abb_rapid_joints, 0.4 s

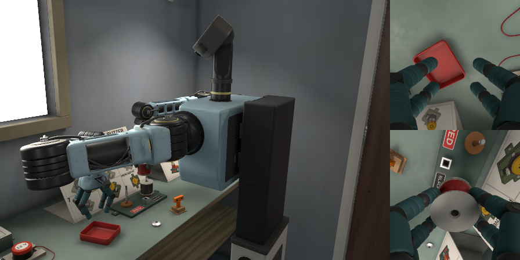R joints 88 33 -91 106 -92 89 -125, 433 -79 169, -1 -1 -100, 95 31 -1, 33, tips 19 -25 130, 19 24 130, -19 26 131, -19 -26 131. L joints 85 73 -97 133 -99 83 137, 351 244 130, 0 0 -100, 23 97 0, 42, tips 18 29 131, 19 -29 131, -19 -29 131, -19 29 131. Torso joints 719. Base. Camera -380 835 622, 51 -82 -24, -84 -53 3
T_ROB_R: MoveAbsJ [88.0,32.7,-90.7,105.6,-92.0,89.2,-124.9], vmax, fine, tool0;
T_ROB_R: g_MoveTo 33.0;
T_ROB_R: Set_thumb [19.1,-25.0,130.3];
T_ROB_R: Set_index [18.6,24.2,130.2];
T_ROB_R: Set_middle [-18.6,26.2,130.7];
T_ROB_R: Set_ring [-18.6,-25.7,130.6];
T_ROB_L: MoveAbsJ [85.4,73.3,-97.0,133.0,-99.1,82.6,137.1], vmax, fine, tool0;
T_ROB_L: g_MoveTo 42.1;
T_ROB_L: Set_thumb [18.2,29.4,130.8];
T_ROB_L: Set_index [18.6,-28.9,131.1];
T_ROB_L: Set_middle [-18.6,-29.1,131.2];
T_ROB_L: Set_ring [-18.6,29.1,131.3];
Set_torso [719.4];
Set_base [0.0,0.0,0.0];

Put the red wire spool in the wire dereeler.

T_ROB_R: MoveAbsJ [87.0,15.3,-91.3,90.3,-93.4,87.9,-132.1], vmax, fine, tool0;
T_ROB_R: g_MoveTo 18.4;
T_ROB_R: Set_thumb [18.6,-14.7,127.9];
T_ROB_R: Set_index [18.6,8.6,125.8];
T_ROB_R: Set_middle [-18.6,7.8,125.3];
T_ROB_R: Set_ring [-18.6,-9.1,126.0];
T_ROB_L: MoveAbsJ [85.4,73.3,-97.0,133.1,-99.0,82.6,137.1], vmax, fine, tool0;
T_ROB_L: g_MoveTo 42.4;
T_ROB_L: Set_thumb [18.3,29.5,130.7];
T_ROB_L: Set_index [18.6,-29.3,131.1];
T_ROB_L: Set_middle [-18.6,-29.4,131.2];
T_ROB_L: Set_ring [-18.6,29.5,131.3];
Set_base [0.0,-0.1,0.0];
